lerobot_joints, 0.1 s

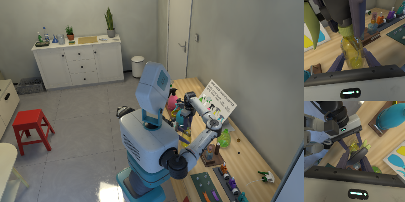R joints 98 -7 -89 68 -83 93 -24, 444 104 188, 0 0 -100, 98 18 0, 40. L joints 20 55 -47 126 -137 37 10, 454 90 70, 55 -63 -55, -76 -65 0, 69. Torso joints 380. Base. Camera -428 -734 1239, 46 68 -57, 82 -57 -2
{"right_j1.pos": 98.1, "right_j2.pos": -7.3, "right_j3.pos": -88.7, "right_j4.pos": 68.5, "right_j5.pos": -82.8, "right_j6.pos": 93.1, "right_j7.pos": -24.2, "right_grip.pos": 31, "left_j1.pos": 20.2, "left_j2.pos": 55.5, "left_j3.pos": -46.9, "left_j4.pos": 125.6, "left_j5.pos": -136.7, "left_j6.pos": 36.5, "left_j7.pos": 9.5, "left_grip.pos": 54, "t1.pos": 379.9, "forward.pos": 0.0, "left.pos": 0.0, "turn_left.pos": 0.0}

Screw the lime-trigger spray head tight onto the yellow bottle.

{"right_j1.pos": 97.5, "right_j2.pos": -7.4, "right_j3.pos": -87.9, "right_j4.pos": 68.1, "right_j5.pos": -83.5, "right_j6.pos": 93.9, "right_j7.pos": -52.4, "right_grip.pos": 31, "left_j1.pos": 20.4, "left_j2.pos": 55.4, "left_j3.pos": -47.0, "left_j4.pos": 125.5, "left_j5.pos": -136.5, "left_j6.pos": 36.8, "left_j7.pos": 9.5, "left_grip.pos": 50, "t1.pos": 379.8, "forward.pos": 0.0, "left.pos": 0.0, "turn_left.pos": 0.0}
